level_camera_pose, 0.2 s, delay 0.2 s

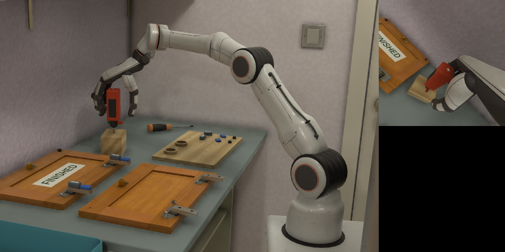R -239 449 1813, 0 100 1, -100 0 9, 80, tips 21 16 176, 30 117 178, 6 117 178, -17 118 173, -39 121 155. Camera 1391, 1 26 96, 100 -3 0
R440612703500600501400500509080t500500500i500500500m500500500r500500500l500500500

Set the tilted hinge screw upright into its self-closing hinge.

R441612712500600500400500505080t499500500m500500499l500499500
